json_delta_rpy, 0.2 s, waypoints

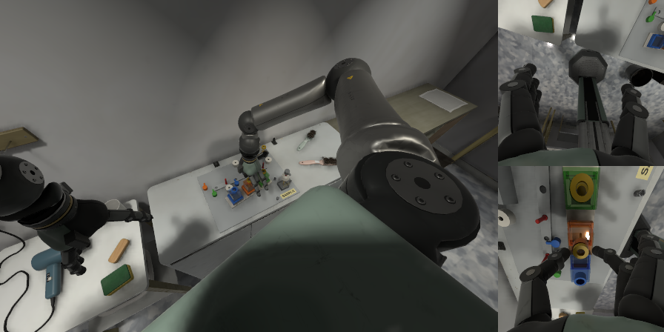R 449 -324 121, -1 0 -100, -100 -3 1, 34, tips 0 -26 144, 23 87 140, 0 25 146, -23 88 140. L 392 124 381, 0 0 -100, 0 -100 0, 126, tips 0 76 145, 23 -74 147, 0 -74 147, -23 -74 147. Base. Head -39 53. Camera 113 -48 801, 46 -38 -80, -63 -78 0

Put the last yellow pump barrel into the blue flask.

{"right": {"position": {"x": 4.7, "y": -6.6, "z": 18.3}, "rotation": {"roll": 0.0, "pitch": -0.1, "yaw": 0.1}, "grip": 0.29, "thumb": {"thumb_x": 0.0, "thumb_y": -1.6, "thumb_z": -0.1}, "index": {"index_x": 0.0, "index_y": 14.1, "index_z": -9.6}, "middle": {"middle_x": 0.0, "middle_y": 1.4, "middle_z": -0.1}, "ring": {"ring_x": 0.0, "ring_y": 13.0, "ring_z": -9.1}}, "left": {"position": {"x": -0.3, "y": 0.0, "z": 0.1}, "rotation": {"roll": -0.1, "pitch": 0.0, "yaw": 0.0}}, "base": {"forward": -0.1, "left": -0.2, "turn_left": 0.0}}
